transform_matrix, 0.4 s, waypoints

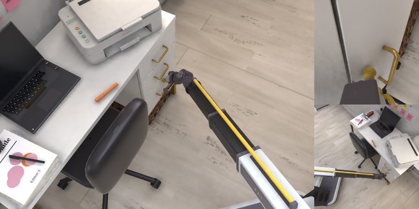R 277 -970 363, 53 -52 -67, -63 29 -72, 40. Camera 456 23 1852, -7 -49 -87, -97 24 -6
matrix: -0.570 -0.628 0.530 0.277 -0.803 0.291 -0.519 -0.970 0.172 -0.722 -0.670 0.363; gripper: 0.040

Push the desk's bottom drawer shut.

matrix: -0.570 -0.628 0.529 0.260 -0.803 0.292 -0.519 -0.946 0.171 -0.721 -0.671 0.379
